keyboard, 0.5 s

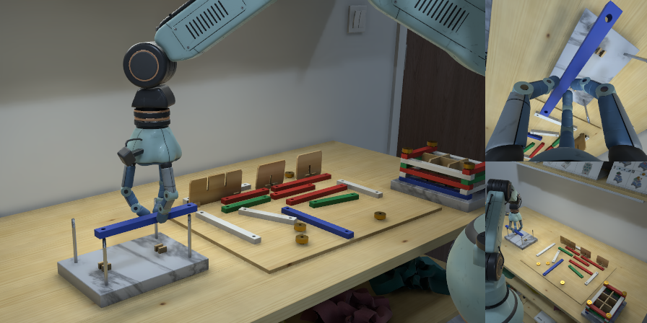R -146 386 1001, 1 100 -7, -65 6 76, 18, tips 0 -20 147, 12 10 145, -12 10 145. Base. Camera 514, 0 28 96, 100 -1 0

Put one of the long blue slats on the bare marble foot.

> f13 s1 x15
